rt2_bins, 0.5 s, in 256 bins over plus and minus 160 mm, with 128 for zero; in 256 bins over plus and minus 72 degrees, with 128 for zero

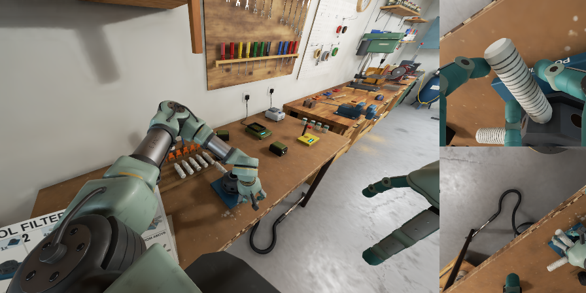R 366 -116 374, 0 0 -100, 0 100 0, 142, tips 0 -82 147, 71 41 147, -71 41 147. L 491 189 72, 31 -5 -95, -91 27 -31, 50, tips 0 32 147, 29 -16 147, -29 -16 147. Base. Head 38 36. Camera 96 54 631, 64 50 -59, 61 -79 0

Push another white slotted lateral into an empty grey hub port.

0 128 128 128 128 128 128 0 128 128 128 128 128 128 128 128 128 116 152 172 118 133 164 163 128 128 128 128 128 128 128 128 128 128 128 128 128 128
